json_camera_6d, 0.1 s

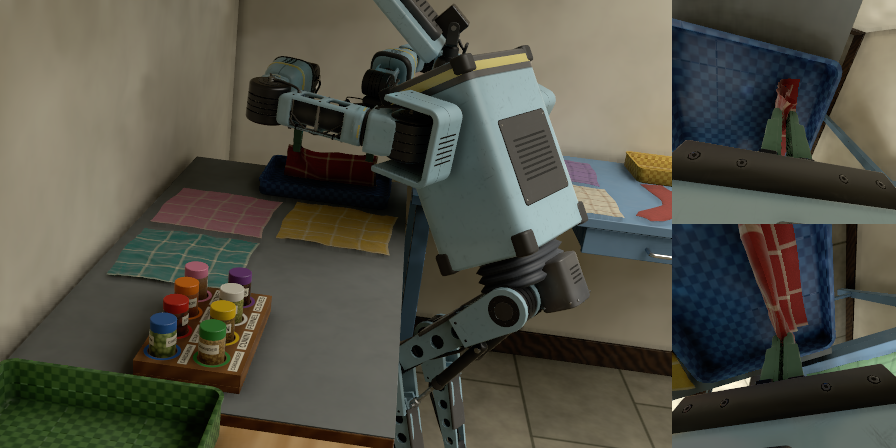R 92 -185 2281, -8 86 51, 11 -50 86, 2. L -106 -214 2295, -10 85 51, 12 -50 86, 7. Base. Camera 720, 11 -93 -35
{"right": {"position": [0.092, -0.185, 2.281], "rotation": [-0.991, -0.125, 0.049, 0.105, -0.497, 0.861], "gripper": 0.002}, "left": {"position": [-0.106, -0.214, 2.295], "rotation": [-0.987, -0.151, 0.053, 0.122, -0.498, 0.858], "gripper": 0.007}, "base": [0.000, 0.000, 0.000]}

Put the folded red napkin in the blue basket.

{"right": {"position": [0.090, -0.167, 2.273], "rotation": [-0.991, -0.128, 0.048, 0.111, -0.541, 0.833], "gripper": 0.003}, "left": {"position": [-0.109, -0.196, 2.286], "rotation": [-0.987, -0.147, 0.063, 0.133, -0.537, 0.833], "gripper": 0.006}, "base": [0.000, 0.000, 0.000]}
